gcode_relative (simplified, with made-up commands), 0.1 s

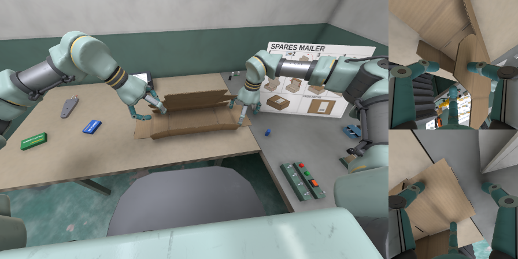R 532 -288 17, 0 -3 -100, -85 -53 2, 120, tips 0 -68 147, 58 34 147, -59 34 146. L 468 92 137, 6 -48 -87, 99 -11 13, 59, tips 0 37 139, 33 -19 139, -32 -19 139. Base. Head -6 52. Camera 96 -6 483, 61 -7 -79, -11 -99 0

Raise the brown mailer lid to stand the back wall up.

T1 G91 G1 X0.0 Y0.0 Z0.0 A0.0 B0.0 C0.0 S105.4
T2 G91 G1 X-8.1 Y1.1 Z-8.4 A1.5 B-1.1 C-1.6 S58.3
